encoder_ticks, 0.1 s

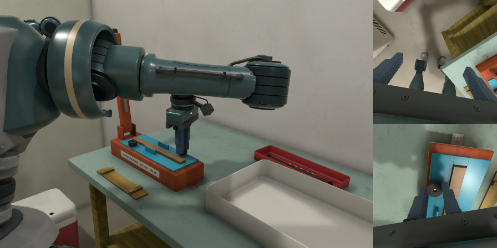R joints 37 85 -48 128 -99 84 -28, 318 -350 81, 0 1 -100, -94 33 1, 26. L joints 87 26 -77 93 88 -102 66, 473 87 192, 0 0 -100, 0 -100 0, 110. Torso joints 394. Base. Camera -517 -463 462, 93 11 -34, 12 -99 0
2469,3018,1501,3510,917,3001,1726,26,3036,2344,1176,3106,3046,886,2803,110,394,0,0,2048

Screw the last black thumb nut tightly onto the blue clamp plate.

2462,3017,1509,3509,916,2999,2015,11,3036,2344,1176,3106,3046,886,2803,110,394,0,0,2048
